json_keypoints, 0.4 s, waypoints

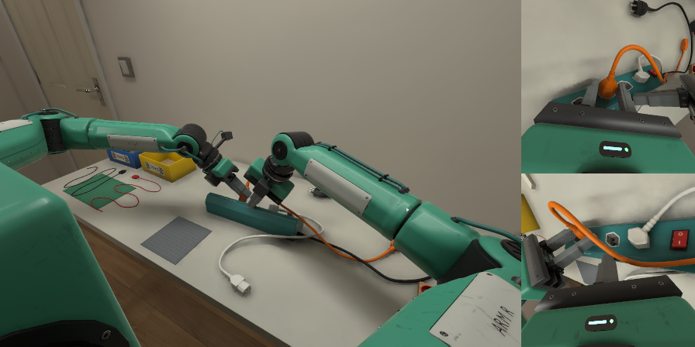R 558 40 71, -2 52 -85, 5 -85 -52, 0. L 599 100 61, 33 -51 -80, -39 -84 38, 35. Camera 116 -271 468, 73 47 -50, 52 -85 -3
{"right": {"points": [561.0, -22.9, 172.9, 557.5, 48.3, 75.9, 558.6, 31.3, 65.4]}, "left": {"points": [559.4, 160.7, 156.8, 588.0, 76.6, 71.5, 609.4, 123.0, 50.8]}}

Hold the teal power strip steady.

{"right": {"points": [562.2, -20.8, 154.7, 557.9, 47.9, 56.0, 558.8, 30.6, 45.9]}, "left": {"points": [556.9, 160.7, 150.2, 587.3, 80.8, 63.1, 604.8, 118.7, 46.1]}}
